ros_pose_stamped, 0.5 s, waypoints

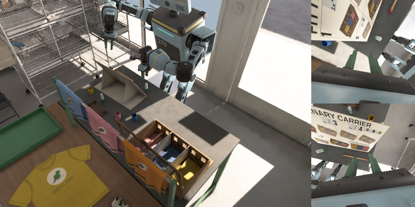R 436 -278 331, 20 0 -98, 56 -82 12, 34. L 371 68 232, 2 -8 -100, -96 -28 0, 35. Base. Camera 1139 1067 1242, -46 -52 -72, -76 66 0
right_pose: {position: {x: 0.4358, y: -0.2778, z: 0.3310}, orientation: {x: 0.949, y: 0.299, z: 0.099, w: 0.030}}
right_gripper: {position: 0.0336}
left_pose: {position: {x: 0.3706, y: 0.0679, z: 0.2318}, orientation: {x: 0.800, y: -0.599, z: 0.033, w: 0.025}}
left_gripper: {position: 0.0355}
base: {forward: 0.0000, left: 0.0000, turn_left: 0.000}

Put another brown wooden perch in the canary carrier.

right_pose: {position: {x: 0.4359, y: -0.2783, z: 0.3311}, orientation: {x: 0.949, y: 0.298, z: 0.097, w: 0.030}}
left_pose: {position: {x: 0.3706, y: 0.0675, z: 0.2314}, orientation: {x: 0.800, y: -0.599, z: 0.033, w: 0.025}}
base: {forward: -0.0044, left: -0.0156, turn_left: -0.004}
